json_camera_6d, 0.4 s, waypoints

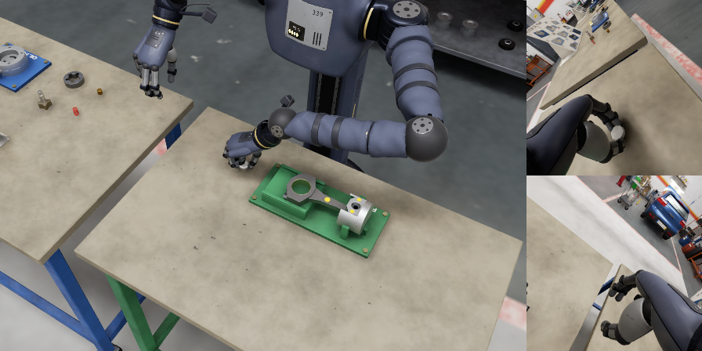R -231 -209 1251, -1 62 78, -49 68 -55, 42, tips 15 19 124, 24 75 125, 6 75 125, -10 40 66, -21 39 60. L -50 -32 1401, -1 63 78, 95 24 -18, 19, tips 15 -30 124, 24 -65 125, 6 -64 125, -10 -40 61, -21 -40 55. Camera 1089, 0 -63 -78
{"right": {"position": [-0.231, -0.209, 1.251], "rotation": [0.869, 0.390, -0.303, -0.494, 0.677, -0.546], "gripper": 0.042, "thumb": [0.015, 0.019, 0.124], "index": [0.024, 0.075, 0.125], "middle": [0.006, 0.075, 0.125], "ring": [-0.010, 0.040, 0.066], "little": [-0.021, 0.039, 0.060]}, "left": {"position": [-0.050, -0.032, 1.401], "rotation": [0.303, -0.741, 0.599, 0.953, 0.242, -0.183], "gripper": 0.019, "thumb": [0.015, -0.030, 0.124], "index": [0.024, -0.065, 0.125], "middle": [0.006, -0.064, 0.125], "ring": [-0.010, -0.040, 0.061], "little": [-0.021, -0.040, 0.055]}}

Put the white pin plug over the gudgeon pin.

{"right": {"position": [-0.231, -0.209, 1.251], "rotation": [0.869, 0.390, -0.303, -0.494, 0.677, -0.546], "gripper": 0.042, "thumb": [0.015, 0.019, 0.124], "index": [0.024, 0.076, 0.125], "middle": [0.006, 0.075, 0.125], "ring": [-0.010, 0.040, 0.066], "little": [-0.021, 0.039, 0.060]}, "left": {"position": [-0.049, -0.035, 1.398], "rotation": [0.303, -0.741, 0.599, 0.953, 0.242, -0.183], "gripper": 0.004, "thumb": [0.017, -0.044, 0.121], "index": [0.023, -0.057, 0.123], "middle": [0.006, -0.056, 0.123], "ring": [-0.010, -0.040, 0.058], "little": [-0.021, -0.040, 0.053]}}
